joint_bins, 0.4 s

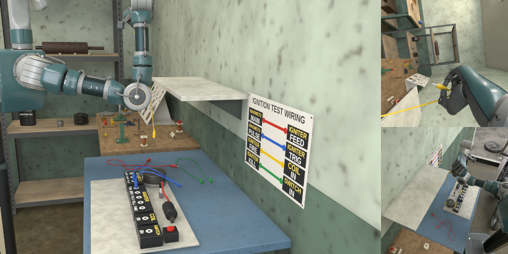R joints 71 31 2 107 98 -97 -46, 466 -135 607, 65 45 -61, -26 89 38, 1, tips 18 35 106, 20 57 108, 6 45 63, -10 43 56, -22 42 51. Torso joints 754. Base. Camera -232 -1448 584, 57 78 -25, 81 -59 2

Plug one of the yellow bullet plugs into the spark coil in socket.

128 128 128 128 128 128 128 0 128 128 128 128 128 128 128 128 128 128 128 128 128 128 128 128 128 128 128
